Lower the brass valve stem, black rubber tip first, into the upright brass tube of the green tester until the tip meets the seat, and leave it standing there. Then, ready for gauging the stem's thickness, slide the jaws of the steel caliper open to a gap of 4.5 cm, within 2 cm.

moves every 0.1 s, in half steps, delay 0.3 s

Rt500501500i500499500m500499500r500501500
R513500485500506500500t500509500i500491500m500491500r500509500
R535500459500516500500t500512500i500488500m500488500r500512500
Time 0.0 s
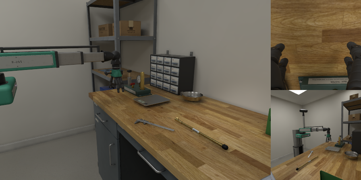C515 R463584580500600500450500587126t518426647i518574647m482574647r482426647e442523566

R557500433500526500500t500511500i500489500m500489500r500511500
R572500414500534500500t500507499i500490499m500490499r500510499
R578500403500538500500t500505500i500489500m500489500r500511500
R579500399500538500500t500505500i500489500m500489500r500511500
R579500399500538500500t500506500i500488500m500488500r500512500
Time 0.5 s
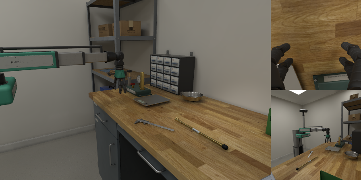C515 R472584569500600500464500593105t518439647i518561647m482561647r482440647e449523558

R581500400498538499500t500508500i500489500m500489500r500511500
R581500400498538499500t500508500i500489500m500489500r500511500
R581500400498536499500t500509500i500495500m500495500r500505500
R581500400500536500500t500509500i500495500m500495500r500505500
R581500400500536500500t500509500i500496500m500496500r500504500
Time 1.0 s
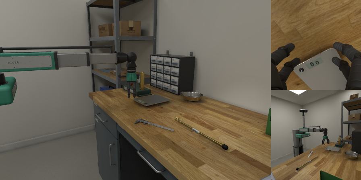C515 R492584544500600500497500600081t518448647i518545647m482545647r482455647e469523535

R579500399498536499500t500499500i500499500m500499500r500501500
R579500399498534499500t500507499i500487498m500487498r500513498
R579500402498534499500t500505500i500498500m500498500r500502500
R581500400500534500500
R581500400500534500500
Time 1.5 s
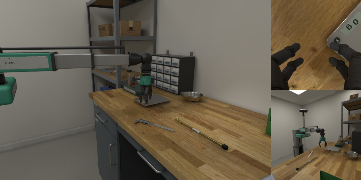C515 R517584513500600500535500594062t518459647i518537647m482537647r482463647e490523510

R579500402498532499500
R581500400498532499500
R579500399500532500500
R581500400500532500500
R579500402498530499500
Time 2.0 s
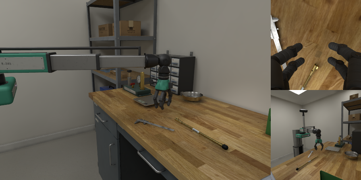C515 R539584485500600500563500578054t518465647i518535647m482535647r482465647e512523486

R579500402497530500500
R578500401500530500500
R569500414500526500500
R549500437500518500500
R527500465498510499500
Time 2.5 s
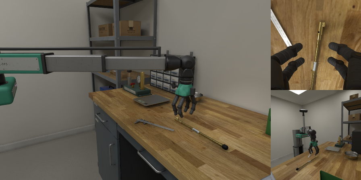C515 R560584460500600500582500558054t518465647i518535647m482535647r482465647e535523461

R509500487
hold
hold
hold
hold
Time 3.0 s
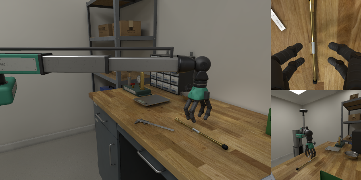C515 R571584445500600500589500545054t518465647i518535647m482535647r482465647e546523448

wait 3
R494500495t500505500i500495500m500495500r500505500
R492500488t500512500i500488500m500488500r500512500
R495500490t500512500i500488500m500488500r500512500
Rt500503499i500496499m500496499r500504499
Rt500511497i500484495m500484495r500516495
Rt500503499i500496499m500496499r500505499
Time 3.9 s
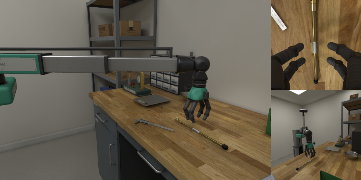C515 R570584444500600500589500545048t518468647i518532647m482532647r482468647e545523447

Rt500511497i500485495m500485495r500515495
Rt500499501i500503502m500503502r500496502
R498500499t500504499i500494499m500494499r500506499
Rt500496502i500507503m500507503r500493503
hold
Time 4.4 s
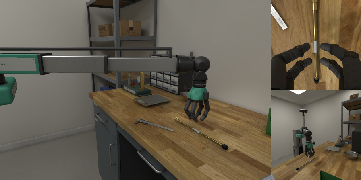C515 R570584443500600500589500545017t518482645i518515644m482515644r482485644e545523446

R501500498t500496502
hold
hold
R500504500
R500518500e500518500
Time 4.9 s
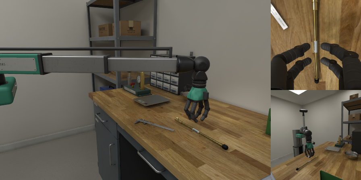C515 R570584443500600500589500545022t518481646i518519646m482519646r482481646e545523446

R500534500e500534500
R500546500e500542500
R500548500e500544500
R500544500e500544500
R500532500e500532500
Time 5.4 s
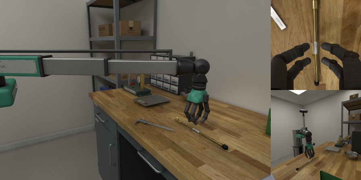C515 R570587443500600500589500545023t518480647i518519646m482519646r482481646e545527446

hold
hold
hold
hold
hold
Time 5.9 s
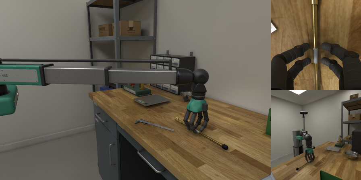C515 R570598443500600500589500545023t518480647i518519646m482519646r482481646e545536446

R500502500
hold
R500504500
R500506500
R500508500
R500508500
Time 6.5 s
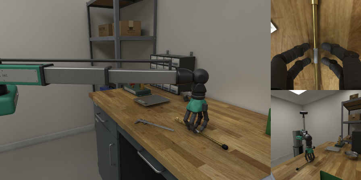C515 R570598443500600500589500545023t518480647i518519646m482519646r482481646e545536446

R500508500
R500500500
hold
Ri500500501r500499501
hold
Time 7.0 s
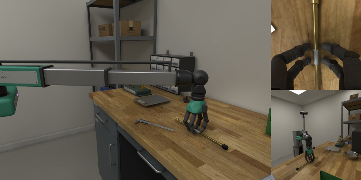C515 R570599443500600500589500545023t518481646i518520646m482520646r482481646e545538446

hold
Rt500503500i500497500m500497500r500503500
Rt500505500i500495500m500496500r500505500
Rt500505500m500496500
Rt500505500i500495500m500496500r500505500
Rt500505500i500495500m500496500r500505500
Rt500505500i500495500m500496500r500505500
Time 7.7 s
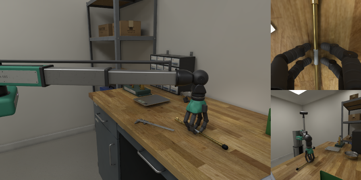C515 R570599443500600500589500545017t518484647i518517647m482517646r482483647e545537446

Rt500505500i500495500m500496500r500505500
Rt500501500i500498500m500496500r500505500
Rt500503498i500496498m500497498r500504498
Rt500508496i500488495m500490495r500510495
Rt500512494i500482492m500484492r500517492
Rt500513494i500482491m500483492r500518491
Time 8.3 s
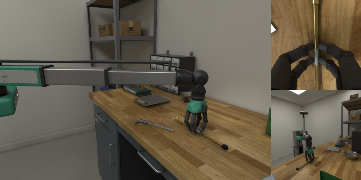C515 R570599443500600500589500545007t518489647i518512647m482513647r482489647e545537446

Ri500482492r500517492
Rt500512495
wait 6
R500496500
R500486500e500486500
R500472500e500472500
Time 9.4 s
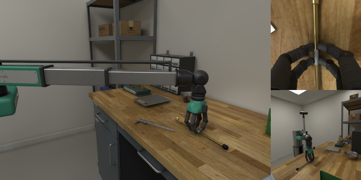C515 R570599443500600500589500545004t518491646i518511646m482511646r482490646e545538446

R500458500e500462500
R500444500e500458500
R500442500e500456500
R500440500e500458500
R500442500e500458500
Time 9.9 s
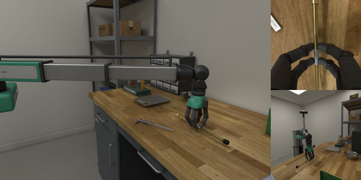C515 R570594443500600500589500545004t518491646i518511646m482511646r482490646e545532446

R500442500e500458500
R500442500e500458500
R500448500e500458500
R500460500e500460500
R499478502
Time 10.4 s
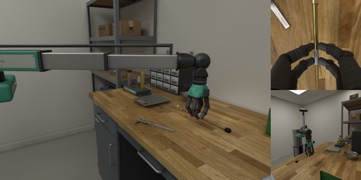C515 R570580443500600500589500545004t518491646i518511646m482511646r482490646e545519446

hold
R500502500
hold
hold
R489498525500506494500
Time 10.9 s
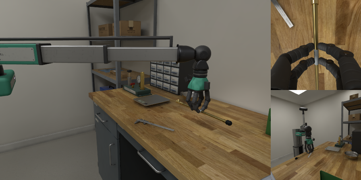C515 R570573443500600500589500545004t518491646i518511646m482511646r482490646e545512446

R477498551499512486500
R464496575500518482500
R460496587501522477500
R459494594504522474500
R457490595505522476500
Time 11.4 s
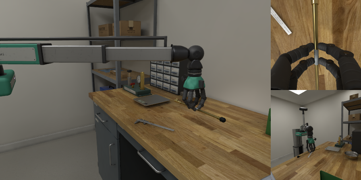C515 R567573451507600499592494539004t518491646i518511646m482511646r482490646e540511451

R459486594508524475500
R461484591509524474500
R461482591512522474500
R461480591515520473500
R462478586518520476500
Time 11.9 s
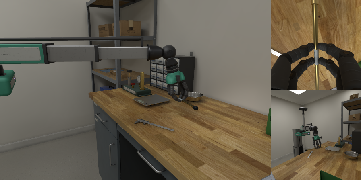C515 R557571474528596500594473520004t518491646i518511646m482511646r482490646e515512474

R462476584520520477500
R464474585521520476500
R464472582522518477500
R465470581524516478500
R466468579527516478500
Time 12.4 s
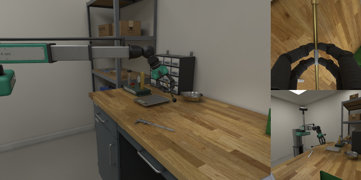C515 R547565499550586505587450495004t518491646i518511646m482511646r482490646e492511493

R467466578527514478500
R466464576528512479500
R466464576528512482500
R469462573530510484500
R469460573533508483500
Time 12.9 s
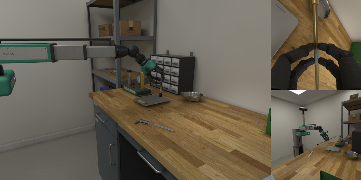C515 R537555524570570515570437466004t518491646i518511646m482511646r482490646e472512508

R467458572533508483500
R467458569533508486500
R468458570533506486500
R470458569535504488500
R468456568533502489500
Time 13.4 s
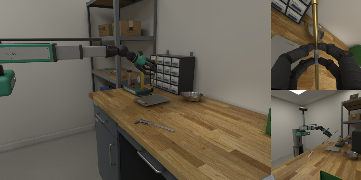C515 R529543545582552526556442441004t518491646i518511646m482511646r482490646e456512520

R467456566533500489500
R468456565535500490500
R468456565536500492500
R468454565536498492500
R466454563536496492500
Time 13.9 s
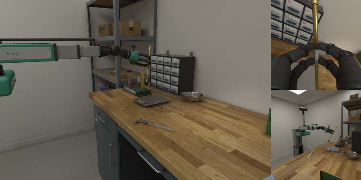C515 R521533563587534536549457424004t518491646i518511646m482511646r482490646e444512531

R468456562536496494500
R468456562536494494500
R468456562534494495500
R472466547527494497500
R480476533518496497500
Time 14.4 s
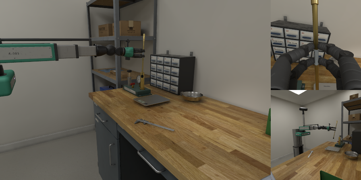C515 R511519582587511547548485414004t518491646i518511646m482511646r482490646e436512541

R490486518510498498500
hold
hold
hold
R510500525500498500500
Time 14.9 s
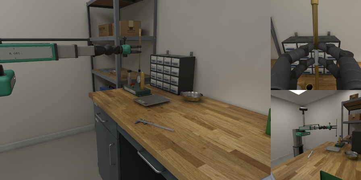C515 R506512592586500551551500414004t518491646i518511646m482511646r482490646e432512547

R524500549500496500500
R528500559500496500500
R524500552500496500500
R514498530
R504500511
Ri500481491m500484493
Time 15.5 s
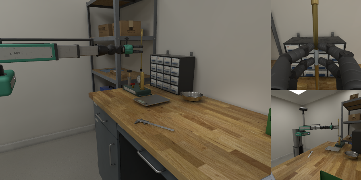C515 R510512601585500553553500415004t518491646i518511646m482511646r482490646e437512554

hold
hold
hold
hold
hold
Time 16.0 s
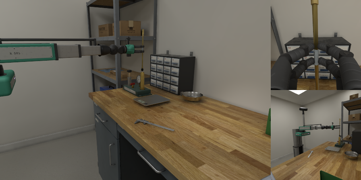C515 R512512605584500554554500416004t518491646i518511646m482511646r482490646e439512558

R500502500
R500504500
R500506500
R500508500e500510500
R500508500e500510500
R500508500e500510500
R498508499e500508500
R498508499e500510500
R500508500e500510500
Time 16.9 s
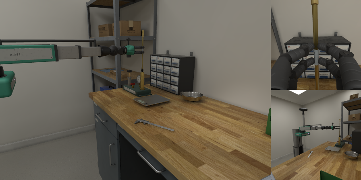C515 R512514605584500554554500416004t518491646i518511646m482511646r482490646e439514558

R500508500e500510500
R500508500e500508500
R500506500e500508500
R500506500e500506500
hold
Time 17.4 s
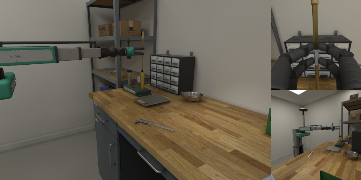C515 R512516605584500554554500416004t518491646i518511646m482511646r482490646e439516558

hold
R500500500
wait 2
R498502499
R498508499e500510500
R500522500e500524500
R502538501e500536500
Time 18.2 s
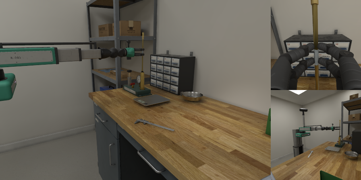C515 R512518605584500554554500416004t518491646i518511646m482511646r482490646e439517558

R500548500e500542500
R498556499e500544500
R500554500e500542500
R500550500e500542500
R499548502e500542500
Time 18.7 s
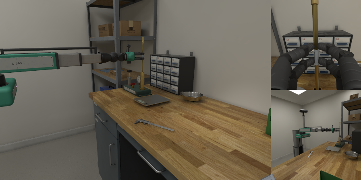C515 R512527605584501554554500416004t518491646i518511646m482511646r482490646e439525558

R499548502e500542500
R500546500e500542500
R500544500e500542500
R498538499e500542500
R498526499e500532500
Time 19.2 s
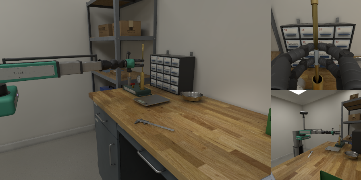C515 R512540605584502554554500416004t518491646i518511646m482511646r482490646e439537558

hold
R500498500
hold
hold
hold
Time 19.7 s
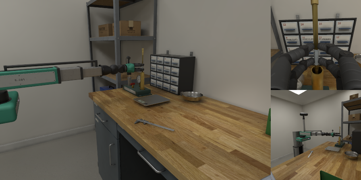C515 R512546605584500554554500416004t518491646i518511646m482511646r482490646e439547558

R500500500
R500502500
R500504500
R500506500
R500508500e500510500
R500508500e500510500
R500500500e500498500
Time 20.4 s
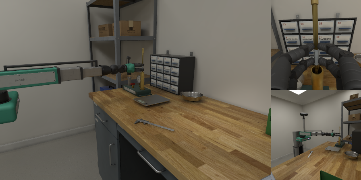C515 R512547605584500554554500416004t518491646i518511646m482511646r482490646e439547558

R502498501
hold
hold
hold
Rt500511495i500484492m500487495r500514494
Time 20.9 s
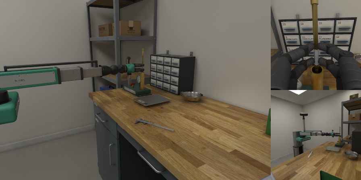C515 R512547605584500554554500416004t518491646i518511646m482511646r482490646e439547558

Rt500504498i500493497m500494498r500506498
Rt500499500i500501500m500501500r500499500
Rt500498500i500502500m500502500r500498500
Rt500497500i500503500m500503500r500497500
R496500499t500496500i500503500m500503500r500496500
R490500494t500490500i500510500m500510500r500490500
R482500487t500489500i500510500m500510500r500489500
R472500481i500508500r500491500
R466500478t500496500
R469500481
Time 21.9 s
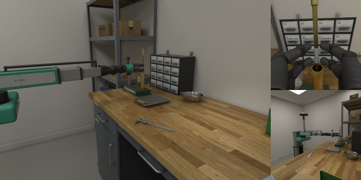C515 R511547604584500554554500416017t518484647i518517647m482517646r482484646e438547557

R476500485
R487500491
hold
hold
hold
